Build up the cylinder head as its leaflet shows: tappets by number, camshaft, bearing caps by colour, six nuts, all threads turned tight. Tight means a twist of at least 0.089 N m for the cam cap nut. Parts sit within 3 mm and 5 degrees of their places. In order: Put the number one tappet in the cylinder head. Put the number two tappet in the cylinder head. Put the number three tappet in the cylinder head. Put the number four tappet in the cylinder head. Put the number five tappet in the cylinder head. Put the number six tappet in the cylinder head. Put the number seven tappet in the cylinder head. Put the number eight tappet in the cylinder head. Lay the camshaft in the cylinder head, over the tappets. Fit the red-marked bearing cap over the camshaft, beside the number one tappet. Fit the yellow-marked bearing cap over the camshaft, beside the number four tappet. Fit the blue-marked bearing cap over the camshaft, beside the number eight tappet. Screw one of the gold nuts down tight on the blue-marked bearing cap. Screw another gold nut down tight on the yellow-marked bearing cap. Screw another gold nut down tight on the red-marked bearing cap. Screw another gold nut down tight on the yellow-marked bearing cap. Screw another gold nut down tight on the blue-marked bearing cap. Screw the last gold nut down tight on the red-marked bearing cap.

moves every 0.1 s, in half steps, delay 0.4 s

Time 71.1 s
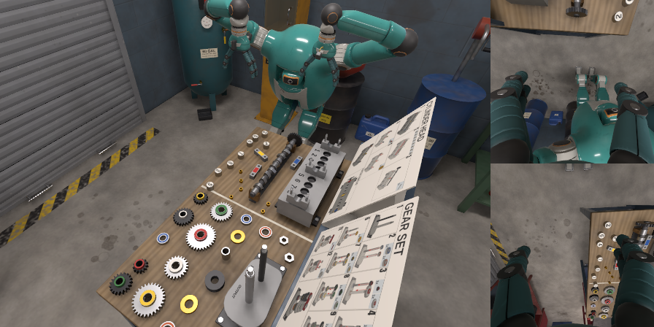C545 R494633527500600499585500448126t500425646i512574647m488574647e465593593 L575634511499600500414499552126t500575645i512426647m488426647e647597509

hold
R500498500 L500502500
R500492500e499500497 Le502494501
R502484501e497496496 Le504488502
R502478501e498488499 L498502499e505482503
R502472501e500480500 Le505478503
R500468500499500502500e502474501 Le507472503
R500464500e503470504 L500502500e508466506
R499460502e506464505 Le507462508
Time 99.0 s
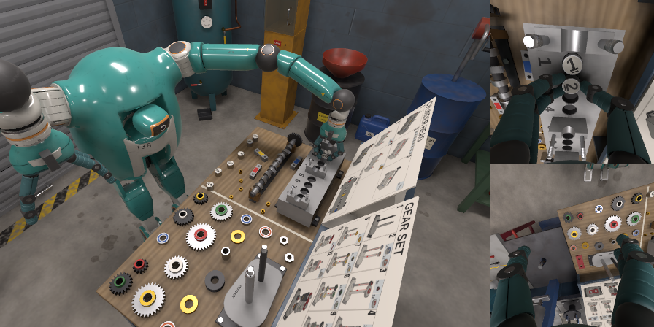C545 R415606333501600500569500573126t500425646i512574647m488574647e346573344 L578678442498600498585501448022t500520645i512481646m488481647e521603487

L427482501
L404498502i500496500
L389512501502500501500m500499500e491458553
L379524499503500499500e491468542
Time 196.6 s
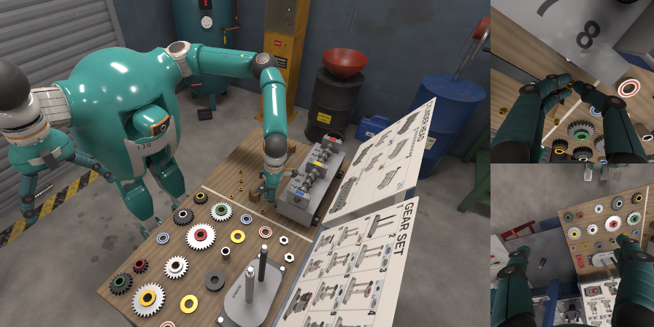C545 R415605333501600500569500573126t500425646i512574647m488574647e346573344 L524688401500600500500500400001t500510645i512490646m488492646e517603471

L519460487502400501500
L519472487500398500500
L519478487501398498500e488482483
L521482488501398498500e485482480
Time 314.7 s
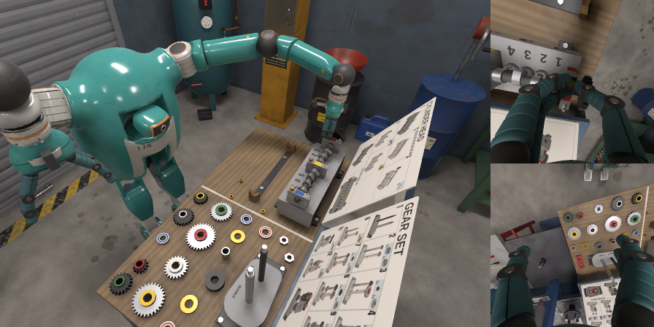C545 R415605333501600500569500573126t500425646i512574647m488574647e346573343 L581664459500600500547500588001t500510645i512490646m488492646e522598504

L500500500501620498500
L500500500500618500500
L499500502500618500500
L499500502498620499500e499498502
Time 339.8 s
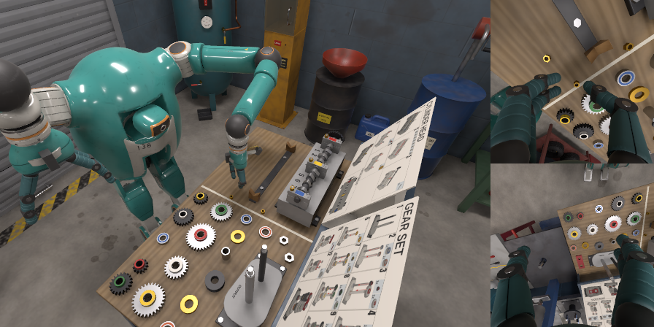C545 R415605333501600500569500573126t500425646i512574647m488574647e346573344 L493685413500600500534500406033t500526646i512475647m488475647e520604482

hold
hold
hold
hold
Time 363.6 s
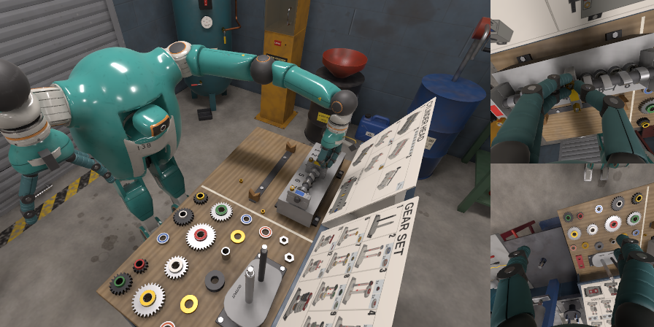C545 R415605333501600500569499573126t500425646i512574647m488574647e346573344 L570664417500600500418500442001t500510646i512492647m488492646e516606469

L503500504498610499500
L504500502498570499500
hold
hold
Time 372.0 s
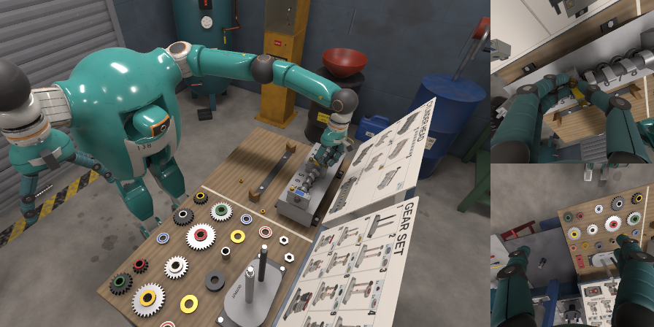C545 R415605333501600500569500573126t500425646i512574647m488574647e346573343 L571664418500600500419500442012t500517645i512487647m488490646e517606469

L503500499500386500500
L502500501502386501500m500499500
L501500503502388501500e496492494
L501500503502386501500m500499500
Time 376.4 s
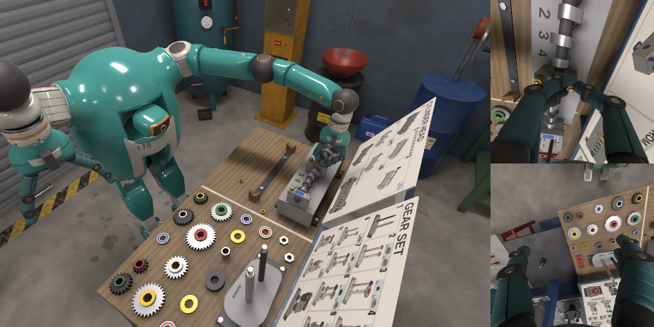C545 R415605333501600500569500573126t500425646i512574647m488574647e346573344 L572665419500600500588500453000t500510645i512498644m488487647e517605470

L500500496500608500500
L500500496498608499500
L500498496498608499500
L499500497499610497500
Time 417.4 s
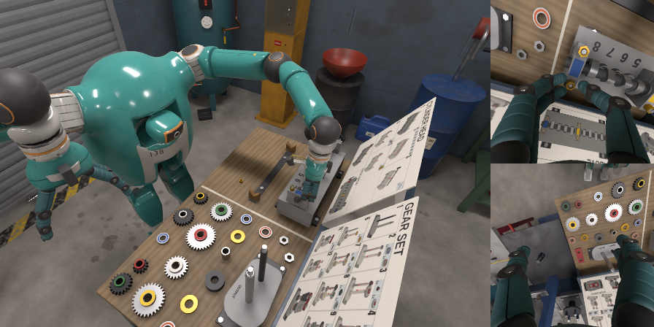C545 R427605325501600500570500572126t500425646i512574647m488574647e358573336 L550664385499600500523500597015t500516646i512484647m488484647e526597455

L501500498500554500500i500506499m500500499
L503502499500596500500t500496499i500503499m500502499
L503502499498614499500t500492497i500504498m500504499
L503502499497618501500t500489495i500506497m500506498
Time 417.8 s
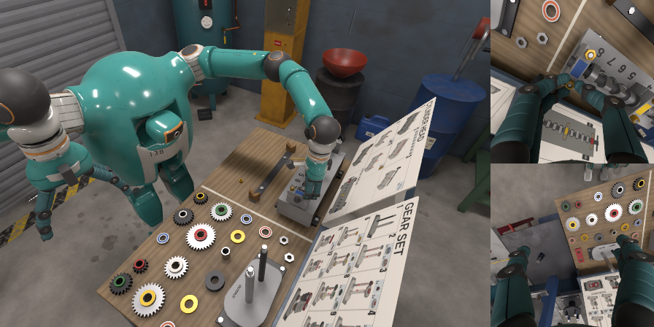C545 R427605325501600500570500572126t500425646i512574647m488574647e358573336 L551664385500600500504500600004t500511646i512489647m488490647e526596455

L503500499499618502500t500489495i500507496m500507497
L501500498500618500500i500508497m500508497
L499500497498620499500
L499500497498620499500i500507497m500507497
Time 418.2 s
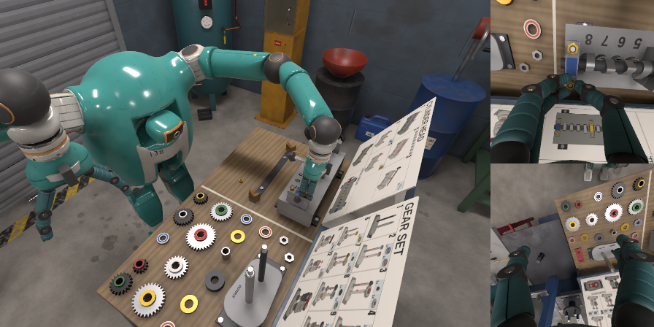C545 R427605325501600500570500572126t500425646i512574647m488574647e358573336 L551664385500600500560500580002t500510646i512491647m488491647e527598455

L498500499500620500500
L498500499500620500500
L498500499500618500500
L498500499498618499500
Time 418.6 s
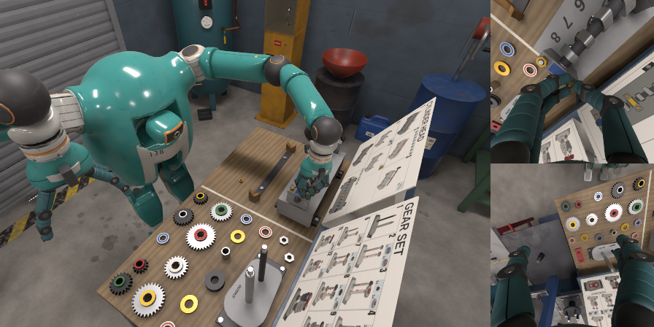C545 R427605325501600500570500572126t500425646i512574647m488574647e358573336 L551664384500600500600500503001t500509646i512491647m488492647e527600455

L499500502498618499500
L499500502500618500500
L499500502500618500500
L499500502500618500500e498496504
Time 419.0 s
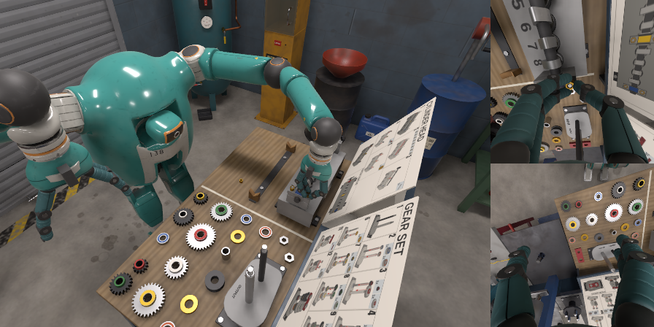C545 R427605325501600500570499572126t500425646i512574647m488574647e358573336 L551664383500600500564500423001t500509646i512492647m488492647e527601454

L500500504498618499500
L500500504498618499500
L500500504500620500500
L503500504500618500500
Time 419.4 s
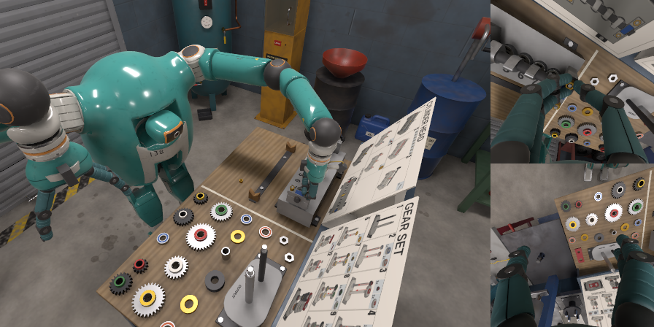C545 R427605325501600500570499572126t500425646i512574647m488574647e358573336 L550664383500600500481500402001t500509646i512492647m488492647e527603454

L503500504500618500500
L503500504498618499500
L505500504498618499500
L505500504500620500500
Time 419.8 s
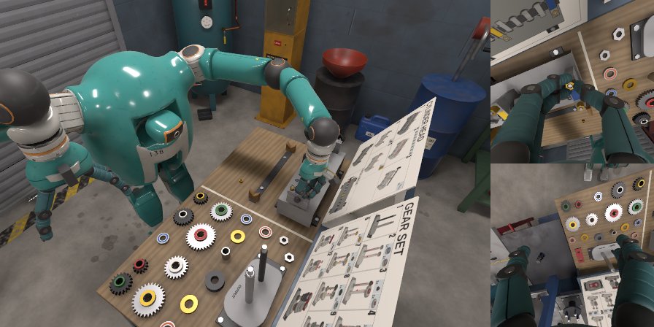C545 R427605325501600500570499572126t500425646i512574647m488574647e358573336 L550664384500600500411500454001t500510646i512492647m488492646e527603455

L505500503500618500500
L505500503499610502500
L504500502500568500500
L503500499500524500500
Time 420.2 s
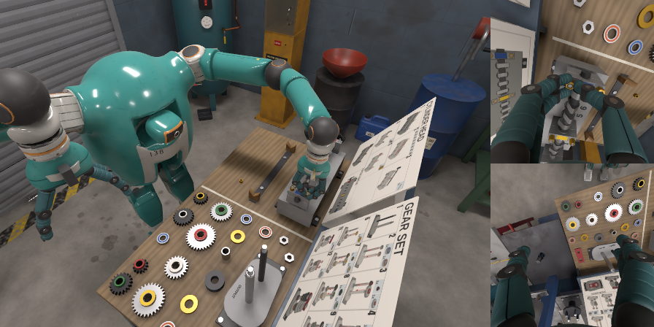C545 R427605325501600500570499572126t500425646i512574647m488574647e358573336 L550664384500600500409500541001t500510646i512492646m488492646e528604456

hold
hold
L501500498500452500500t500492497i500505498m500505498
L501500498501404498500t500497499i500502499m500502499
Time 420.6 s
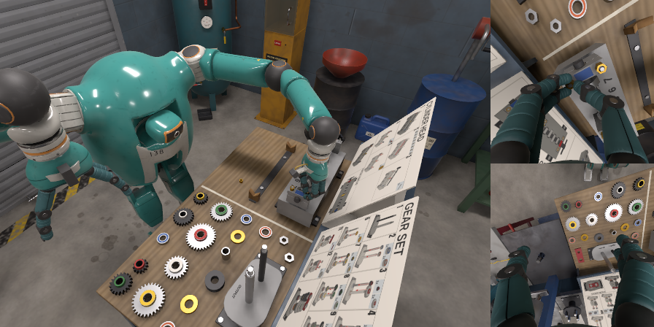C545 R427605325501600500570500572126t500425646i512574647m488574647e358573336 L550664385500600500460500591001t500509646i512491647m488492646e528605456

L501498498501386498500t500501500i500499500m500499500
L501496498501382498500t500502500i500497500m500498500
L502496496500382500500t500503500i500496500m500497500
L502496496500384500500t500503499i500495500m500496500e497488496
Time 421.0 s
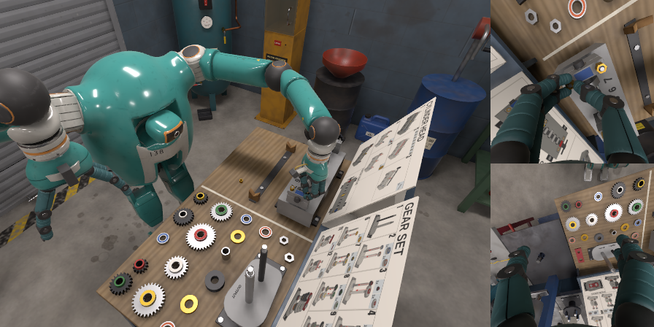C545 R427605325501600500570500572126t500425646i512574647m488574647e358573336 L550664385499600500449499586001t500510646i512492646m488492646e528605456

L501498498500388500500t500505499i500493500m500494500
L501500498500386500500i500496500
L501500498500386500500
L501500498502386501500t500501500
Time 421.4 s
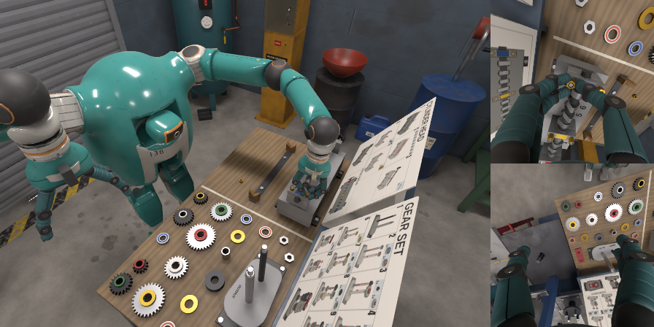C545 R427605325501600500570500572126t500425646i512574647m488574647e358573336 L550664384500600500401500517007t500513647i512489647m488490647e528604455

L501500498502386501500t500499500
L501500498503386499500
L503500499501386498500
L503500499500386500500
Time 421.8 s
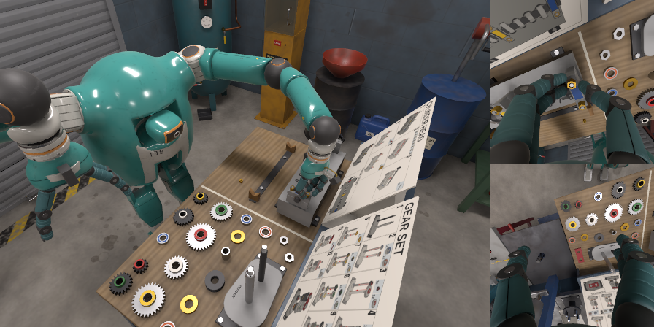C545 R427605325501600500570500572126t500425646i512574647m488574647e358573336 L550664384500600500423500437017t500518646i512484647m488484647e527602455

L502500501500386500500
L502500501500386500500
L501500503502386501500
L501500503502388501500
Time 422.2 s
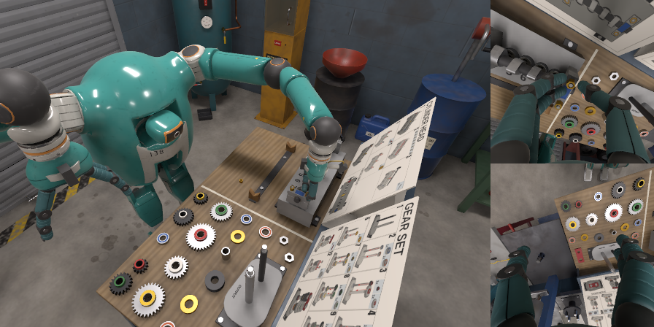C545 R427605325501600500570500572126t500425646i512574647m488574647e358573336 L551664383500600500498500400016t500517646i512484647m488484647e527602454

L501500503501386498500
L501500503501386498500
L501500503502386501500e496488498
L501500503500386500500
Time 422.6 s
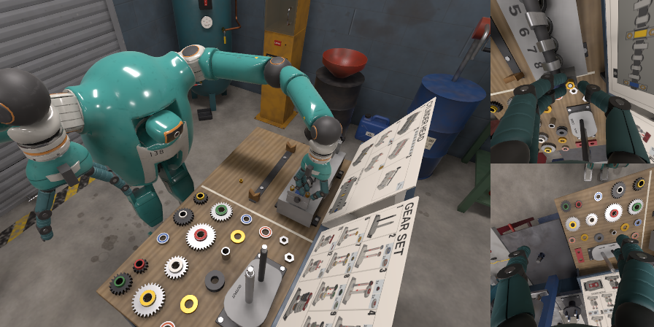C545 R427605325501600500570500572126t500425646i512574647m488574647e358573336 L551664384500600500575500433016t500517646i512484647m488484647e527601454

L497500501500388500500
L496502503500388500500
L499504502500386500500
L499504502502392501500
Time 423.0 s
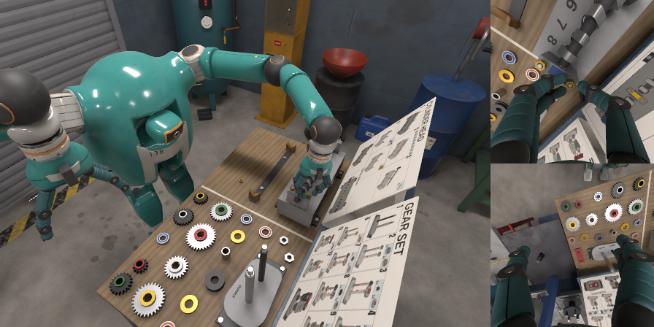C545 R427605325501600500570500572126t500425646i512574647m488574647e358573336 L551664384500600500599500513016t500517646i512484647m488484647e527599455

L497502501502434501500
L498500499500478500500
hold
hold
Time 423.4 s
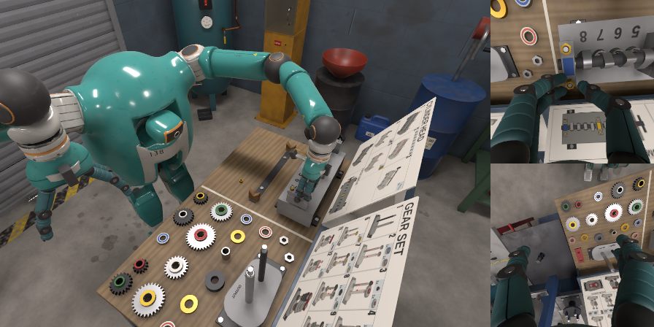C545 R427605325501600500570500572126t500425646i512574647m488574647e358573336 L551664385501600500555500584016t500517646i512484647m488484647e527597455

L500500500500484500500t500496500i500504500m500504500
L500500500500468500500t500495500i500505500m500505500
L500500500500466500500t500495500i500505500m500505500
L500500500500472500500t500495500i500505500m500505500
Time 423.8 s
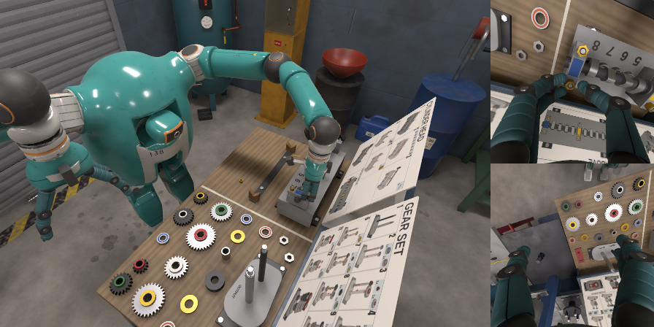C545 R427605325501600500570500572126t500425646i512574647m488574647e358573336 L551664385500600500528500596016t500517646i512484647m488484647e527597455

Lt500495500i500505500m500505500
L500500500500508500500t500500499i500501500m500505500
L500500500500554500500t500501499i500500499m500506499
L503502499500596500500t500495498i500504498m500502499
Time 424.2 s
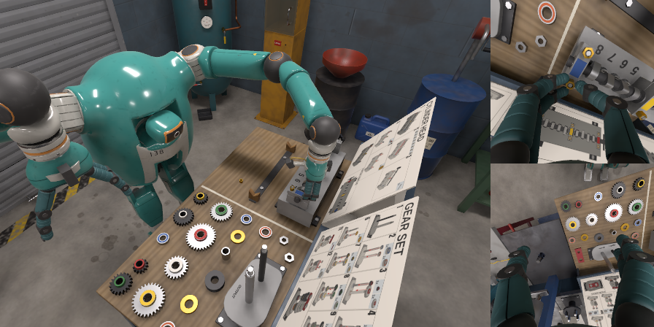C545 R427605325501600500570500572126t500425646i512574647m488574647e358573336 L551664385500600500510500599008t500513646i512488647m488488647e527597455

L503502499500614500500t500490497i500507497m500502498
L503500499500620500500t500488496i500509497m500503498
L501500498499620502500t500490496i500509497m500505498
L499500497497618501500i500509497
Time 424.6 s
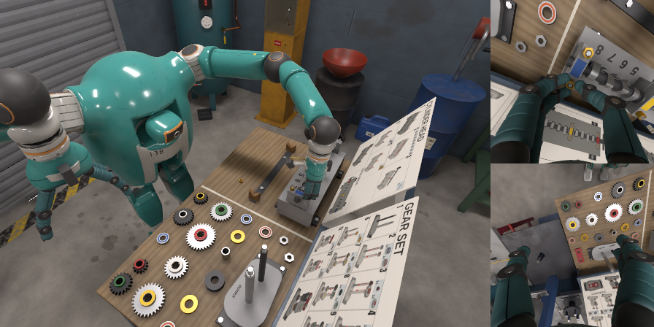C545 R427605325501600500570500572126t500425646i512574647m488574647e358573336 L551664385500600500521500598005t500512646i512489647m488492647e527597455

L499500497498618499500
L498500499500618500500
L498500499500620500500
L498500499500618500500
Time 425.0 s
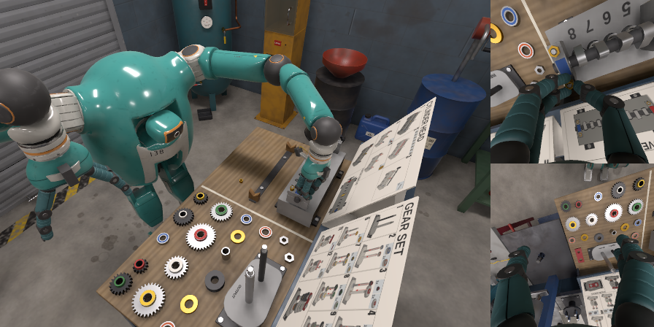C545 R427605325501600500570500572126t500425646i512574647m488574647e358573336 L551664384500600500589500546001t500509645i512490647m488492646e527599455

L498500499498618499500
L500500500498618499500
L499500502500620500500
L499500502500620500500
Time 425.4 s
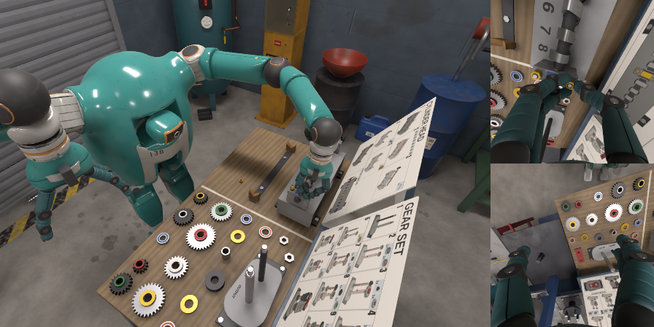C545 R427605325501600500570499572126t500425646i512574647m488574647e358573336 L551664384500600500591500459001t500510645i512490647m488492646e527601454

L501500503498618499500e501496503
L501500503498618499500
L501500503498618499500
L501500503500618500500
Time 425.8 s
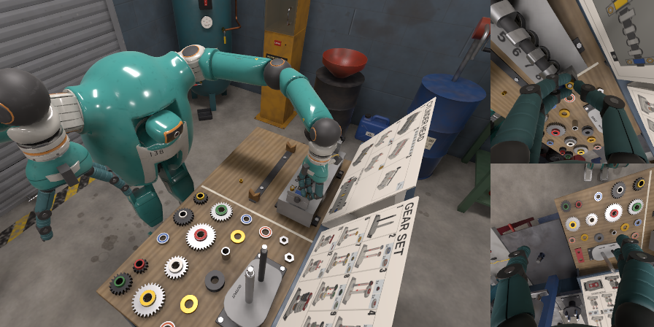C545 R427605325501600500570499572126t500425646i512574647m488574647e358573336 L551664383500600500525500403001t500510645i512490647m488493646e527602454

L503498504500618500500
L503500504498618499500
L503500504498618499500
L504498502498618499500
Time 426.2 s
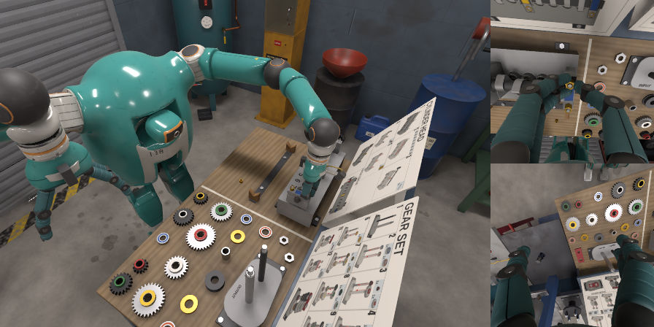C545 R426605325501600500570499572126t500425646i512574647m488574647e357573336 L550665383500600500440500420001t500510646i512490647m488493646e527602455

L504498502500618500500
L504498502500620500500
L504498502497618501500
L504498500497610501500
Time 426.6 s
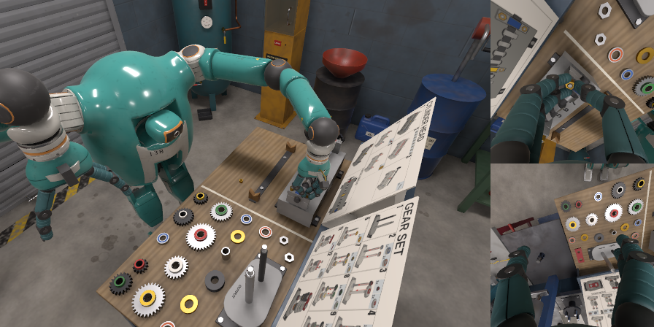C545 R427605325501600500570500572126t500425646i512574647m488574647e358573336 L550665384500600500400500497001t500510646i512491647m488493646e528603455

L503498499498570499500
hold
L501498498500504500500
hold
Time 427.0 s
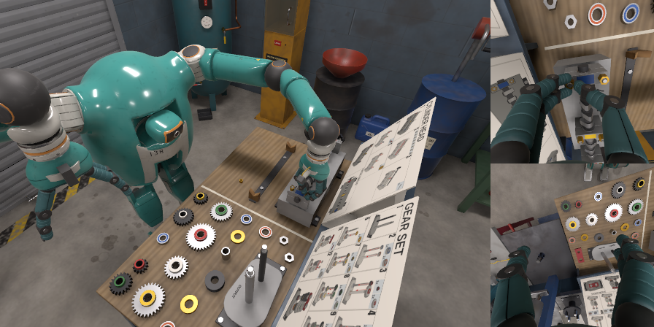C545 R427605325501600500570500572126t500425646i512574647m488574647e358573336 L550665385500600500435500576001t500510646i512491647m488493646e528604456

hold
L501498498500452500500t500493497i500506498m500503498
L499498497500404500500t500498499i500502499m500501499
L499498497501386498500t500501500i500499500m500499500
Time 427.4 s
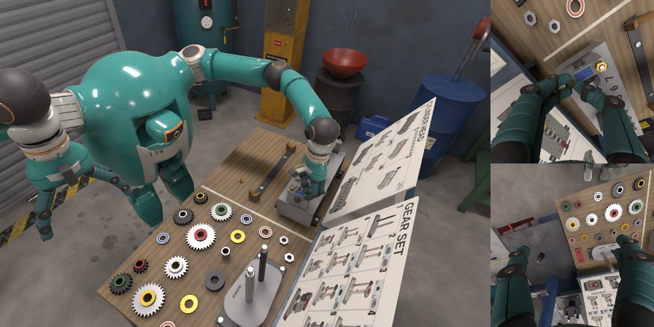C545 R427605325501600500570500572126t500425646i512574647m488574647e358573336 L550665385500600500462500592001t500510646i512490647m488493646e528605456

L500496496503384499500t500502500i500497500m500498500
L500496496502384501500t500503500i500496500m500496500
L499496497500386500500t500503499i500495500m500496500e499488497
L501498498500386500500t500504499i500495500m500493500
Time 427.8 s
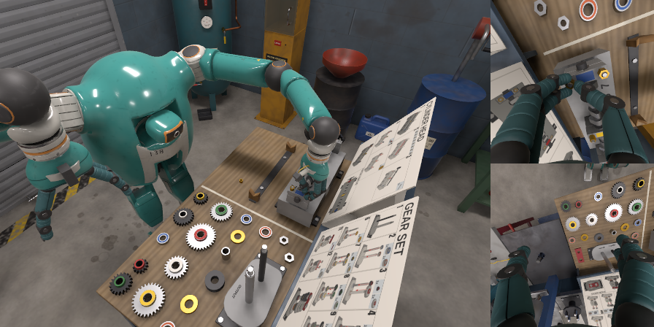C545 R427605325501600500570500572126t500425646i512574647m488574647e357573336 L550665385500600500433500574002t500511646i512491647m488493646e528605456

L501500498500386500500i500497500
L501500498502386501500t500502500
L501500498502386501500m500499500
L501500498501386498500
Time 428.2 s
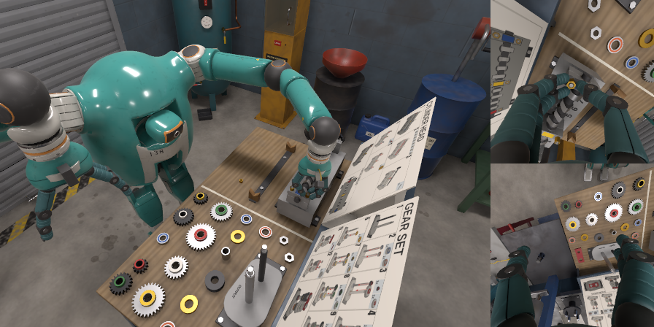C545 R427605325501600500570500572126t500425646i512574647m488574647e358573336 L550664384500600500400500496010t500515646i512487647m488489646e527603455

L503500499501386498500
L503498499500386500500
L503500499502386501500
L502500501502386501500
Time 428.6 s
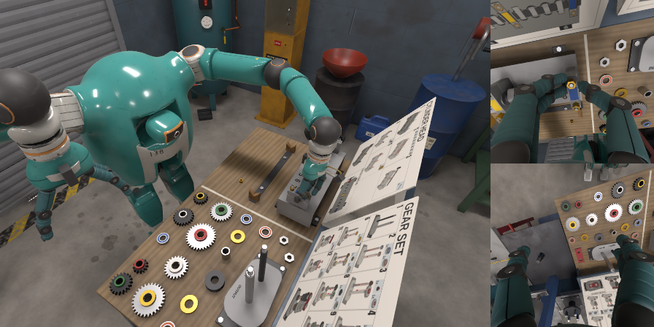C545 R427605325501600500570500572126t500425646i512574647m488574647e358573336 L550664384499600500438500422016t500517645i512484647m488484646e527602454

L502500501500386500500
L503500504500386500500
L501500503502386501500
L501500503502386501500
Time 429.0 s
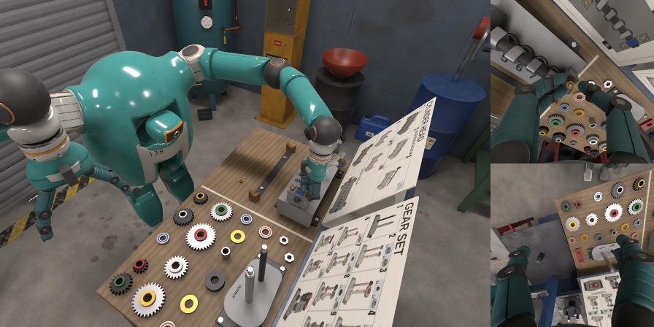C545 R427605325501600500570500572126t500425646i512574647m488574647e358573336 L551664383500600500519500402016t500518645i512484647m488484646e527602454

L501500503503386499500e497486501
L501500503503386499500
L499500502500386500500
L499502502500386500500
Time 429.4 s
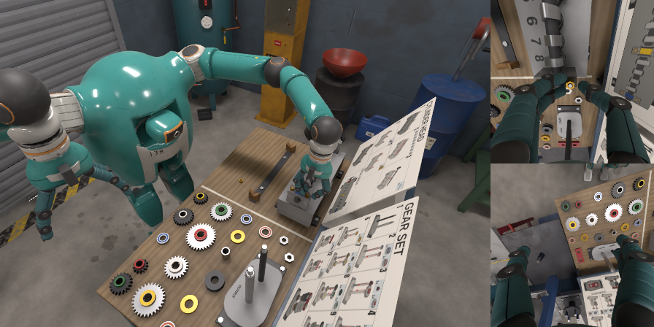C545 R427605325501600500570500572126t500425646i512574647m488574647e358573336 L551664384500600500587500451016t500518645i512484647m488484646e527601454

L498502504500386500500
L497502501500386500500
L497502501502394501500
L498502499502434501500
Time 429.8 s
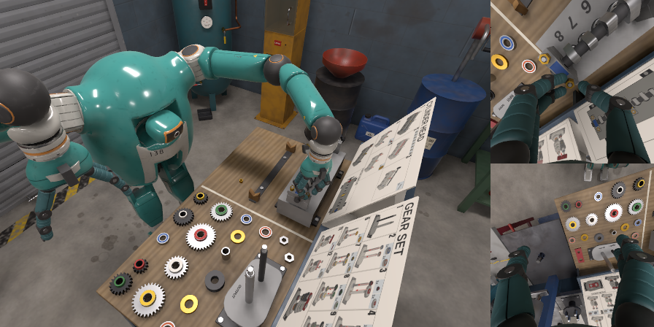C545 R427605325501600500570500572126t500425646i512574647m488574647e358573336 L551664384500600500594500534016t500518645i512484647m488484646e527599455

L500502500500478500500
hold
L501500503500500500500
L499500502500498500500t500496500i500505500m500504500
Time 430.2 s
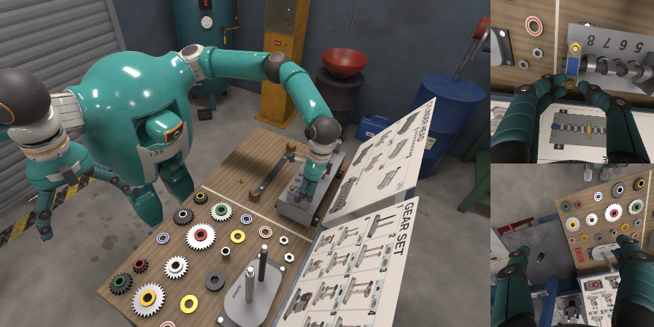C545 R427605325501600500570500572126t500425646i512574647m488574647e358573336 L551664385500600500537500593016t500518645i512484647m488484646e527597455

L494500499500484500500t500495500
L487500499500470500500t500495500i500506500m500505500
L490500498500466500500t500495500i500506500m500505500
L496500498502472501500t500495500i500506500m500500499
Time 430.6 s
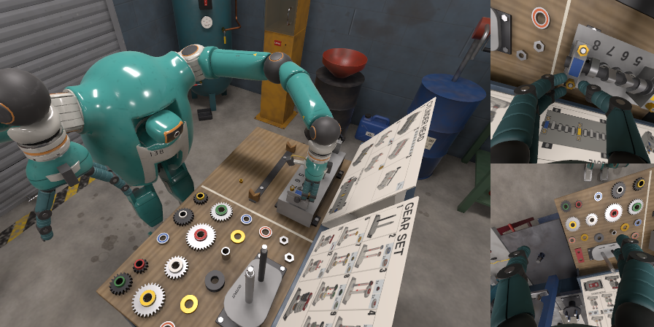C545 R427605325501600500570500572126t500425646i512574647m488574647e358573336 L551664385500600500528500596016t500518645i512484647m488484646e527597455

Lt500501500i500506500
L498500499500500500500t500496498i500502498m500505498
L498500499t500492496i500504497m500509497
L500500500500510500500t500490496i500504497m500510498
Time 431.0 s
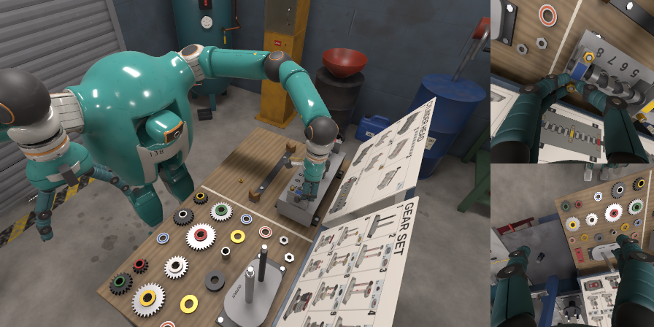C545 R427605325501600500570500572126t500425646i512574647m488574647e358573336 L549664385500600500510500600007t500513646i512490647m488487647e527597455

L501500503500548500500t500495498i500500499m500506499
L502500505498588499500t500497499i500498501
L502500505498606499500
L505500504500610500500t500496498
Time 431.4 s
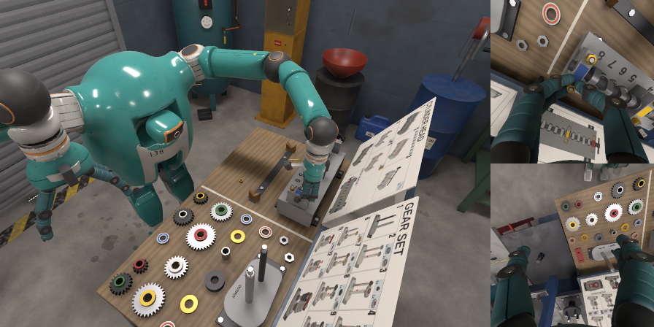C545 R427605325501600500570500572126t500425646i512574647m488574647e358573336 L549665384500600500505500600003t500512645i512496645m488487646e526597455

L505500504500610500500t500495498i500501500m500506498
L505500503500610500500t500494497i500502499m500507497
L505500503500610500500t500493497i500503499m500508497
L506500501500610500500t500492496i500503498m500509496
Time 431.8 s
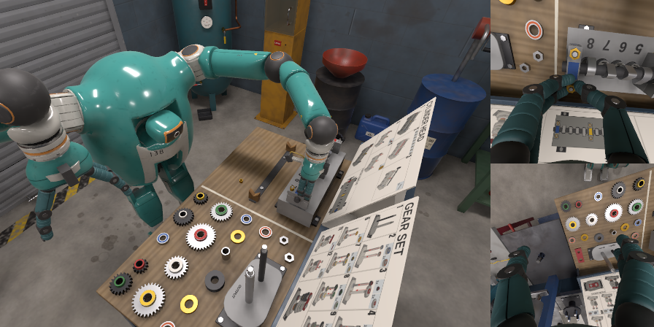C545 R427605325501600500570500572126t500425646i512574647m488574647e358573336 L549665385500600500557500582002t500511645i512496645m488487647e527598456

L507500499500610500500t500491496m500509496
L505498498500610500500
L505498498500612500500
L504498497498612499500i500501500m500510497
